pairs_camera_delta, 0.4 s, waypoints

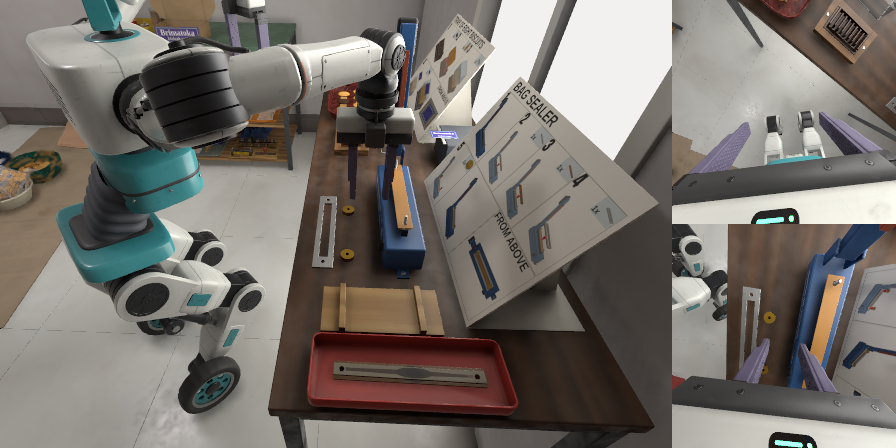R 66 -65 697, 0 75 66, 100 2 -3, 54. L -225 -426 927, -1 75 66, 67 49 -56, 128. Base. Camera 504, 1 -75 -66

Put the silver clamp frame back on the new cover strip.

R: position x=-89 y=+42 z=+12 rotation rx=-0.2 ry=-0.3 rz=+0.3 | L: position x=+0 y=+0 z=+0 rotation rx=+0.1 ry=+0.0 rz=+0.0 | base forward=+0 left=+0 turn_left=+0.0
